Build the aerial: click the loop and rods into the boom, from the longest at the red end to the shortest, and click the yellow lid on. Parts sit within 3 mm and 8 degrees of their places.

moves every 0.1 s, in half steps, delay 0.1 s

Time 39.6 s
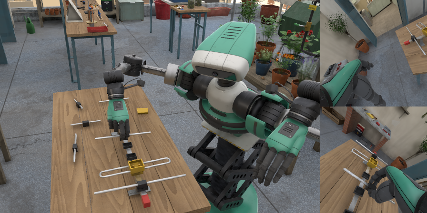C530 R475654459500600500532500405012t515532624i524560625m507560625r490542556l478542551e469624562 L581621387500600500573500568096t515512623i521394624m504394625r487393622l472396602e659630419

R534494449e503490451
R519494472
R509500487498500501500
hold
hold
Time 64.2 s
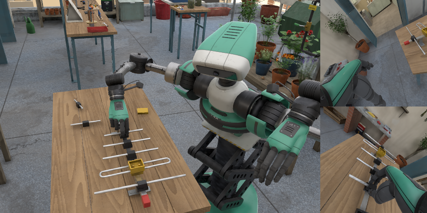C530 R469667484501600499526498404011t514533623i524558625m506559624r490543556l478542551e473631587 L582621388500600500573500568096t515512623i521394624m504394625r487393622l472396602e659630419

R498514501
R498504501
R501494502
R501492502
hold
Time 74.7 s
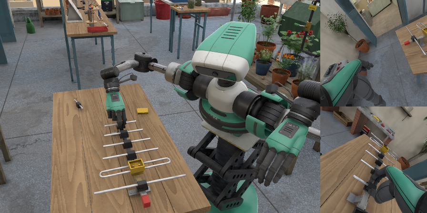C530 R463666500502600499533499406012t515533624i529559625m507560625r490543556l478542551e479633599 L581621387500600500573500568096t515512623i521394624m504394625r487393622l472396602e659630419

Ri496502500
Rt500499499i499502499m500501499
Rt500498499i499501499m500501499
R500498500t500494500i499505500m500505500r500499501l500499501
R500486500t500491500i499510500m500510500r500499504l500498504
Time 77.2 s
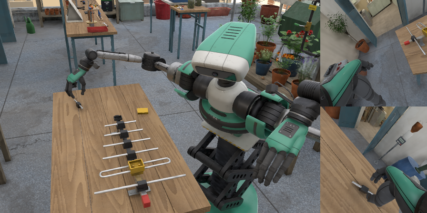C530 R397668566501600500420501440037t515521624i524573626m507573626r490540566l479539559e490637612 L581621387500600500573500568096t515512623i521394624m504394625r487393622l472396602e659630419

hold
hold
hold
R500500500
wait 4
R502500499
hold
R500500500
hold
hold
R501510498
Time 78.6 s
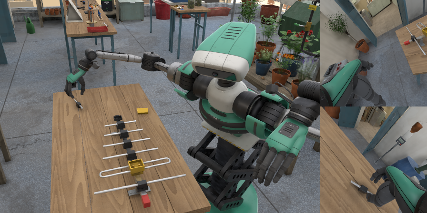C530 R396668566500600500420501439037t515521624i524573626m507573626r490540566l479539559e489637612 L581621388500600500573500568096t515512623i521394624m504394625r487393622l472396602e659630419

R503520497t500503500i500496500m500496500
R503532497t500505500i500493500m500494500
R503540497499500502500t500505500m500494500
R503542497t500505500i500493500m500494500
R502536499t500504500i500493500m500494500
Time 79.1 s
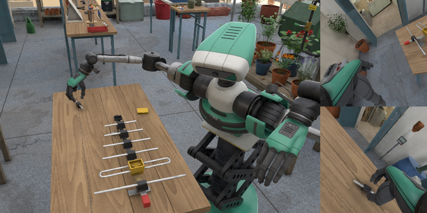C530 R397676565500600500420500440026t515525624i524566626m507567626r490540566l479539559e491638614 L581621387500600500573500568096t515512623i521394624m504394625r487393622l472396602e659630419

R501524498t500504500i500493500m500494500
R500514500t500504500i500493499m500494499
R500506500t500505500i500493500m500494500
Rt500501500i500498500m500499500
Rt500509497i499495498m499496498r500500499l500500499
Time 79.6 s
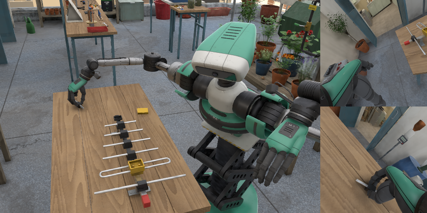C530 R397681565499600500420499440015t515529625i525558627m507560626r490540566l479539559e491638614 L581621387500600500573500568096t515512623i521394624m504394625r487393622l472396602e659630419

Rt501517494i498492496m499493496r500500497l501500498
R501500502t502522492i497489495m499490495l501501497
R502486499r500500497
R505470496i497488496m499490496r500500497l501500497
R524452481500496500500i498488496r500500497l500500498
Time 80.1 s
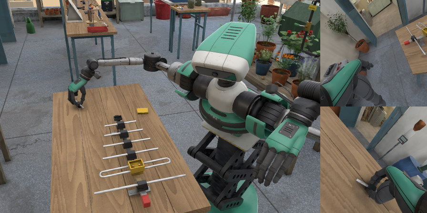C530 R397679565499600500420499439013t515531624i523558625m506559625r490540563l479540556e492638614 L581621388500600500573500568096t515512623i521394624m504394625r487393622l472396602e659630419

R548442464500486500500r500500497l500500498
R568446448500466500500r500500497l500500498
R582458438499448498500
R589466432499438498500r500501497l500501498
R590472429499434498500
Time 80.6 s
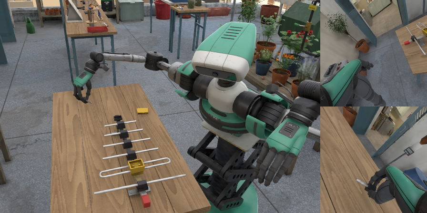C530 R413666552499600500441500419013t515531624i524558626m506559625r490540559l479539553e494637616 L581621388500600500573500568096t515512623i521394624m504394625r487393622l472396602e659630419

R590474429499434498500
R590474429499434498500
R590474429499434498500r499501499l500501499
R590476429499434498500
R590476429499438498500
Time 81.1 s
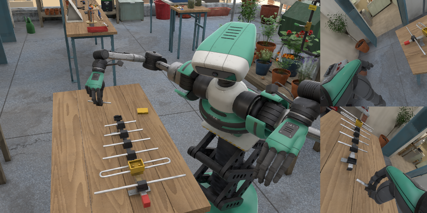C530 R438659533500600500498500400013t515531624i524558626m506559625r490542557l478541551e490636612 L581621388500600500573500568096t515512623i521394624m504394625r487393622l472396602e659630419

R587476432499444498500
R574478444500464500500
R557484457500484500500
R534490474499494498500
R517496487
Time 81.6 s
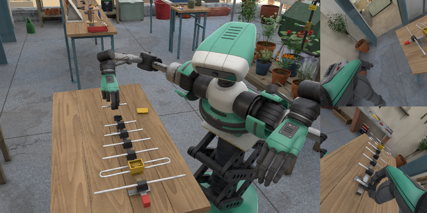C530 R457654518499600501532501405013t515531624i524558626m506559625r490542556l478541551e484635606 L581621387500600500573500568096t515512623i521394624m504394625r487393622l472396602e659630419

R505498495
R501498498
hold
hold
hold
R500508500
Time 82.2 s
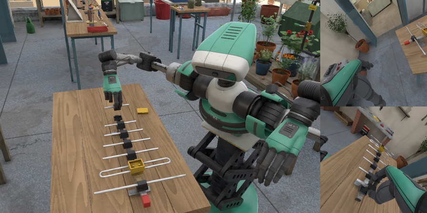C530 R458654517500600500532500405013t515531624i524558626m506559625r490542556l478541551e484635606 L581621388500600500573500568096t515512623i521394624m504394625r487393622l472396602e659630419

R502518499498502499500
R502526499498504499500
R502530499498506499500
R501528498
R502524499
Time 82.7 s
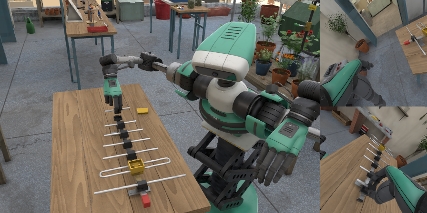C530 R458660517501600499529498404013t515531624i524558626m506559625r490542556l478541551e486636608 L581621388500600500573500568096t515512623i521394624m504394625r487393622l472396602e659630419

R500520500
R500516500
R500514500
R500514500
R500510500
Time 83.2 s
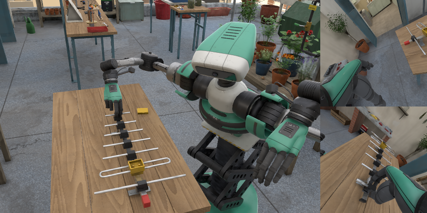C530 R458665516501600498529498404013t515531624i524558626m506559625r490542556l478541551e487636609 L581621388500600500573500568096t515512623i521394624m504394625r487393622l472396602e659630419

R500508500
hold
hold
hold
R500508500t504535485i496480491m500484492r500501500
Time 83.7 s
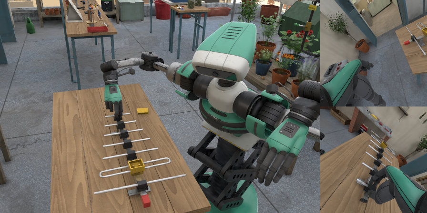C530 R458666516501600498529498404012t515531624i524558626m506559625r490542556l478541551e487636609 L581621388500600500573500568096t515512623i521394624m504394625r487393622l472396602e659630419

R500510500t508550469i494471484m499475484l500500501
R501516502t509553464i493470482m498473483
R501522502t509555462i492469482m496473483l501500500
R498528501t510554463i493469482l501500499
R498534501t510554462i493469483m498472482
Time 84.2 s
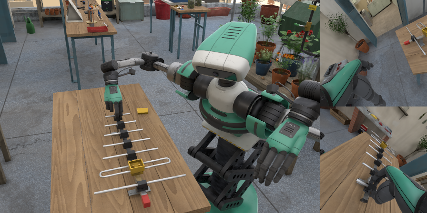C530 R458666516501600498529498404011t514532623i523557625m506558625r490543557l478541552e487636610 L581621388500600500573500568096t515512623i521394624m504394625r487393622l472396602e659630419

R498536501
hold
R498526501
R499514502
R499504502
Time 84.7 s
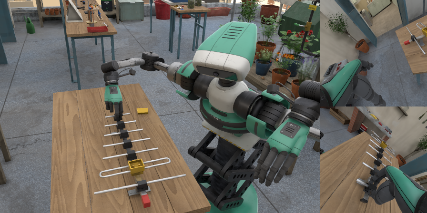C530 R458666516501600498529497404011t514531623i524556625m506557624r490543556l478541551e487636609 L581621388500600500573500568096t515512623i521394624m504394625r487393622l472396602e659630419

R499494502502500499500
R501492502
hold
hold
hold
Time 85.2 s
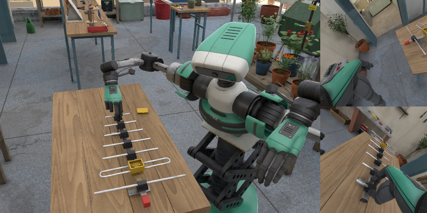C530 R458666516501600499529498404011t514531624i524556626m506557624r490543556l478541551e487636609 L581621387500600500573500568096t515512623i521394624m504394625r487393622l472396602e659630419

R501496502t507546475i494477488m498478488
R501498502t502517495i498492497m500492497
Rt500499500i500501500m499500500
R501498502t500499500i499501500m499501500
Rt500499499i500501499m499501499
R501496502t500499499i500502499m500502499
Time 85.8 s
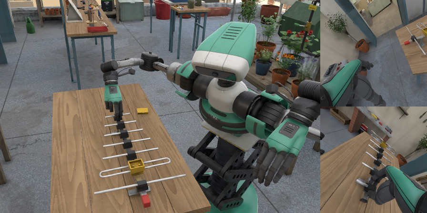C530 R458666516501600499529498404016t514528624i524559626m506560625r490543556l478541551e487636609 L581621387500600500573500568096t515512623i521394624m504394625r487393622l472396602e659630419

R501486502t500496499i500506499m500505499r500499501l500499501
R504472505t500492501i499513500m500512500r500498504l501498503
R516458527t500495501i499511500m500510500r500499504l500498505
R529458552500504500500t501498501i499505500m500504501r500499503
R541482574500508500500t501496500i500506500m500505500r500499505
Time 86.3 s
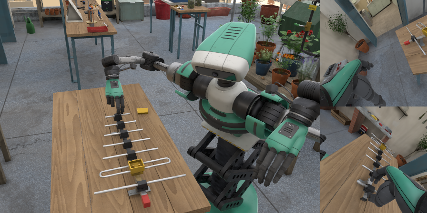C530 R461658522501600498528498404034t514522624i524571625m506571625r490541561l478539555e491636613 L581621387500600500573500568096t515512623i521394624m504394625r487393622l472396602e659630419

R549512586502510499500t501490500i500510500m500510500r500499505l501500502e586510569
R550530590502510499500t500485500i500515500m500515500e600518568
R550538590502510499500m500512500l501500502e610522561
R549540588502512499500r500500501l500500502
R549540586502512499500
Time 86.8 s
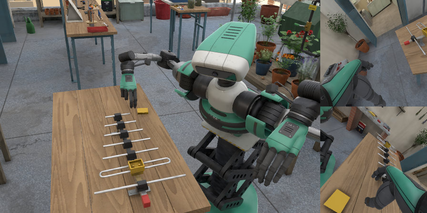C530 R475665546500600499518499402063t515508624i524586625m506586625r490540566l479539558e519640630 L581621388500600500573500568096t515512623i521394624m504394625r487393622l472396602e659630419

R541534574502508499500
R533526557502504499500
R518516536l501500501
R509508518
hold
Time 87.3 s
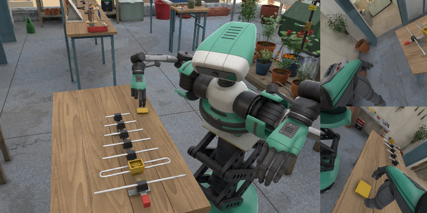C530 R483671559500600500514500401065t515507624i524586625m506587625r490540566l479539559e538642633 L581621388500600500573500568096t515512623i521394624m504394625r487393622l472396602e659630419

R501500502
hold
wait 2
R502510499
R501522498t500504500i500497500m500497500
R503534497t500506500i500494500m500495500e508508500
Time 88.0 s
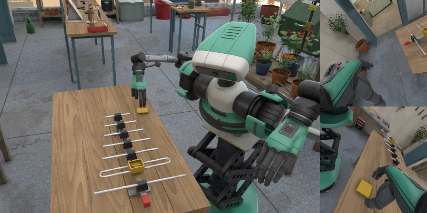C530 R483673559500600500514500401065t515507624i524586625m506587625r490540566l479539560e539642633 L581621388500600500573500568096t515512623i521394624m504394625r487393622l472396602e659630419

R505540496
R503540497t500505500i500495500m500495500
R501536498t500504500i500495500m500495500
R502526499t500504500i500495500m500495500
R502514499t500504500i500495500m500495500
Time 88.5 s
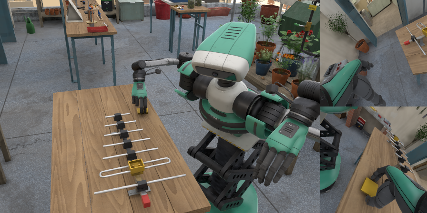C530 R484683558500600500514500401049t515515624i524578625m506579625r490540566l479539560e541643633 L581621388500600500573500568096t515512623i521394624m504394625r487393622l472396602e659630419

R500506500t500504500i500495500m500495500
Rt500504500i500495500m500495500
Rt500499500m500499500
Ri500495500m500501500
Rt500501500i500499500m500499500
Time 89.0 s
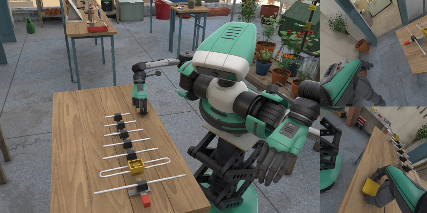C530 R484684558500600500514500401044t515515624i524574625m506575625r490540566l479539560e541643633 L581621387500600500573500568096t515512623i521394624m504394625r487393622l472396602e659630419

Rt501510499i499496499m500495499r500500499l500500499
R501500502t501519497i499493498m500491498r500500497l500500497
R501488502t502524495i499489498m500490497
R501468496r500500497l501500497
R500440477i499489498m500489497r500500497l501501498
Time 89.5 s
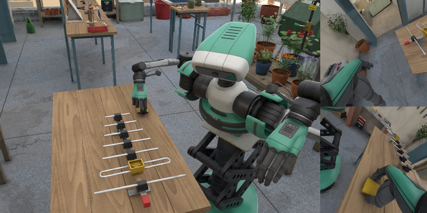C530 R484682558500600500513500401041t515517624i524573625m506573625r490540563l479539557e541643633 L581621388500600500573500568096t515512623i521394624m504394625r487393622l472396602e659630419

R502422454l501501498e443494495
R503428420500498500500r500500497l500500498e412492491
R505446391500496500500t501522496l500500498
R505464376500494500500r500501497l500500498
R505476370500494500500
